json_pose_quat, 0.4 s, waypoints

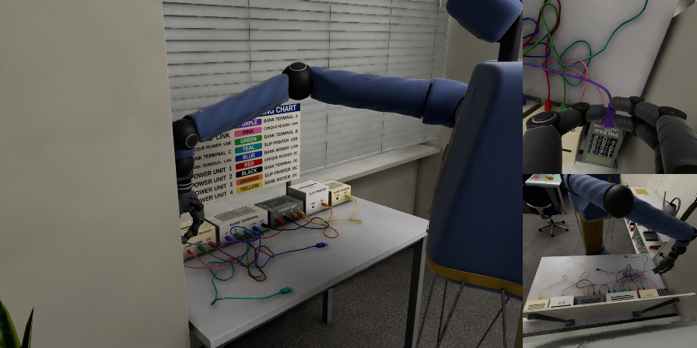R 890 132 139, 8 -3 -100, 23 97 -1, 7, tips 0 -17 158, 15 10 159, -15 16 160. Camera 117 1081 721, 44 -85 -29, -89 -45 -2
{"arm": {"position": [0.890, 0.132, 0.139], "rotation": [0.041, 0.114, 0.993, -0.010], "gripper": 0.007, "thumb": [0.000, -0.017, 0.158], "index": [0.015, 0.010, 0.159], "middle": [-0.015, 0.016, 0.160]}}

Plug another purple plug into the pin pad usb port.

{"arm": {"position": [0.936, 0.145, 0.063], "rotation": [0.048, 0.185, 0.981, -0.010], "gripper": 0.000, "thumb": [0.000, -0.003, 0.150], "index": [0.015, -0.001, 0.153], "middle": [-0.015, 0.003, 0.154]}}
